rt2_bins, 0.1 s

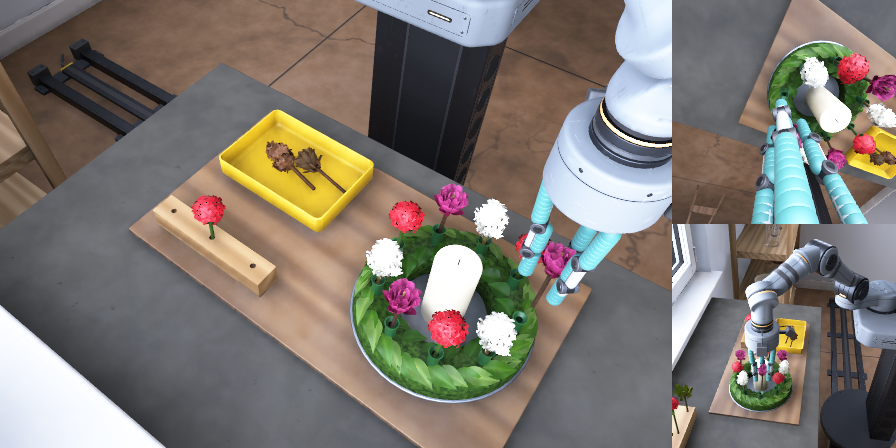R 483 426 175, 0 1 -100, 93 -36 0, 32. Camera 868 420 681, -48 -34 -81, -59 81 1

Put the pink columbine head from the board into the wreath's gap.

0 128 127 120 128 128 128 199
